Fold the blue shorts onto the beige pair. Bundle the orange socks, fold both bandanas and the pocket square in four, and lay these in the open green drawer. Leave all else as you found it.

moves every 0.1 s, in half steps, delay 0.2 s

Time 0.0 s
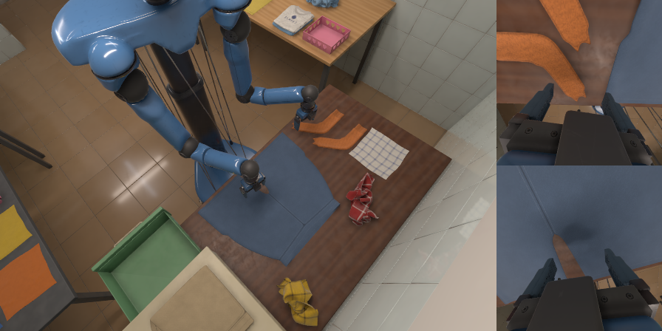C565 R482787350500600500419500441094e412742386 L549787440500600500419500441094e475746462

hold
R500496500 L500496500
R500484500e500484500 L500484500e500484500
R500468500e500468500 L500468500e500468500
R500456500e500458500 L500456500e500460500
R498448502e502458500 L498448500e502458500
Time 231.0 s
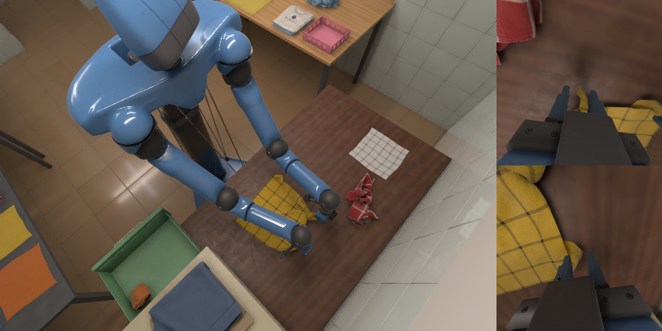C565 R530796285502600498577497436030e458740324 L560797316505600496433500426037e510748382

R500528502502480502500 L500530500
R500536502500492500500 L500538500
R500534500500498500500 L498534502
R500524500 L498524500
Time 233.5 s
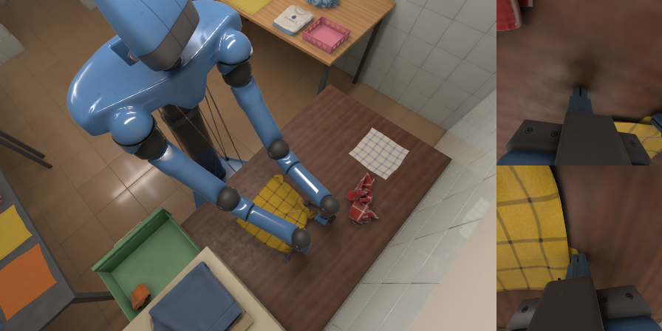C565 R529805285501600499585499448002e458740324 L561806316503600497438499421002e511747382

R504472478496516494500 L516468503488476501500
R504474476496518494500 L518472503488474501500
R502482472495520492500 L520480505486472501500
R502488470493522492500 L523488506484472501500
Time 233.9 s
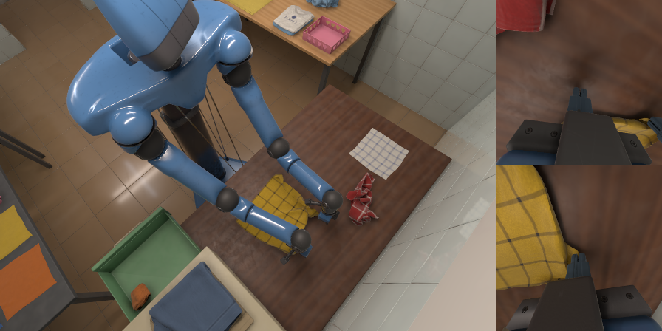C565 R529799281504600496579494439002e457740323 L564800316503599489451492413002e512749385

R500496468495524492500 L526494506484472501500
R498500466497524492500 L531500508484472501500
R496506466497524492500 L533504510482474499500
R494508466498524494500 L533506510482474499500
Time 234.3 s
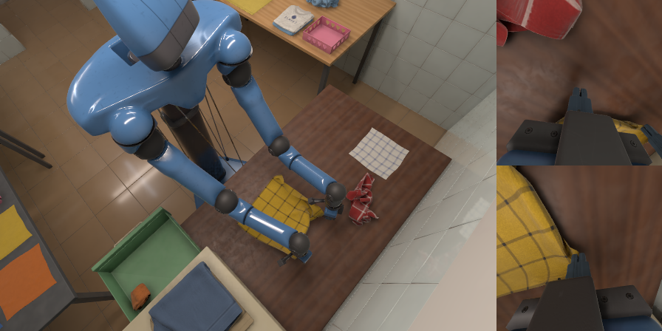C565 R530797274509599492567488427002e456740321 L569797318506598479471482406002e513751389

R494508470498524494500 L529506510482474499500
R496508474497524492500 L527508508482474499500
R494514474498518494500 L525514506488478499500
R494520476500512498500 L521520507492484501500
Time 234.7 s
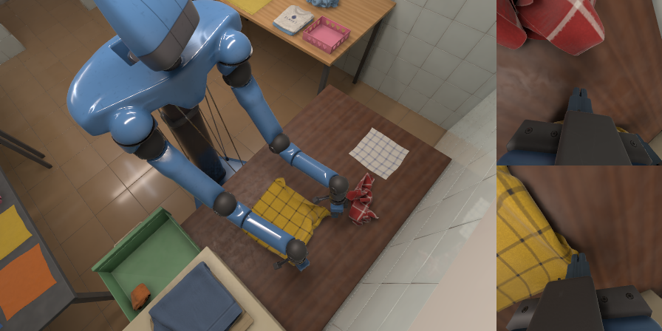C565 R529799267512599488552484416002e455740318 L576799320511594468490469406002e513755395

R499520484500508500500 L514520503494488500500
R499516492500506500500 L506518502496492500500
R500510498
L500502502500498500500
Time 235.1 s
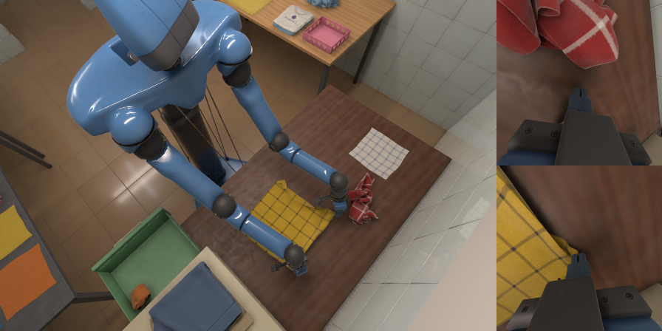C565 R528803263513598487544483412002e455738316 L580803320515592464501463407002e513756396

hold
hold
hold
hold
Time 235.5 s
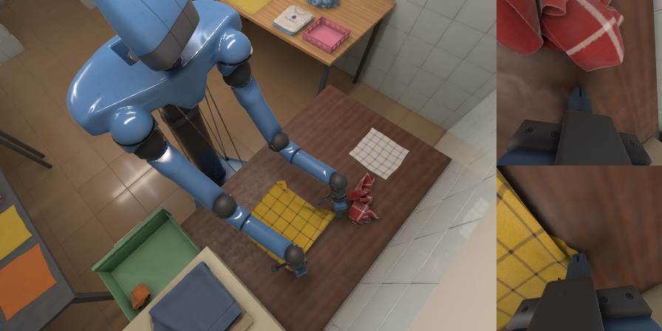C565 R528804263513598487543483412002e455738316 L580804321516592464502463407002e513756397

R498488500498498500500 L498488502500496500500
R496478502498496498500 L496478504500492500500
R494468506496494498500 L494468506500488500500
R491460509496494498500 L493460511500484502500
R489456509496494496500 L489456513500484502500
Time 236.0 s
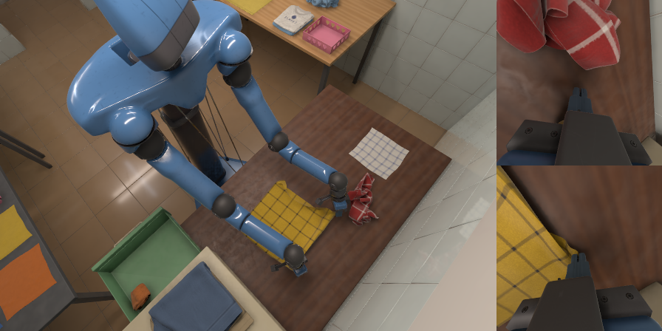C565 R527800263514598485546481413002e454741318 L580800321518592464507463407002e512757397

R485458511494492496500 L487458515502484502500
R483460513494492498500 L487458517502484502500
R483460513496494498500 L487458517500484502500
R483460513494494496500 L485460519498484500500
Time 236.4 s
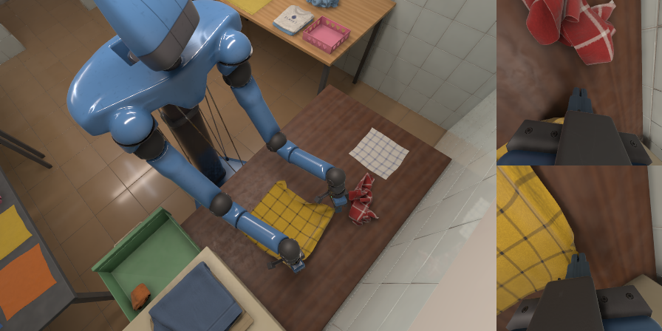C565 R524791266517597482550476417002e449747321 L577790325521592467519464409002e510758397

R483462515492494495500 L483462519496484500500
R481462517490494495500 L481464519496486498500
R479462517490494495500 L479466519496486498500
R477466518489494493500 L477466522494486500500
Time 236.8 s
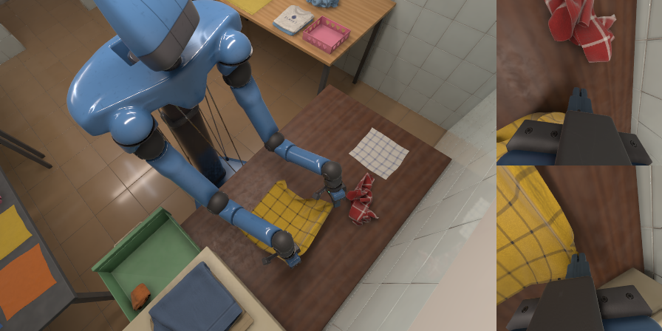C565 R521782269521595477553469421002e445752325 L573782329525591468529461413002e507760399

R475468520492494495500 L477466522494486500500
R475468520492494495500 L475468522496486498500
R477468520490494495500 L475470522496488498500
R475470522489494493500 L476472524494486498500
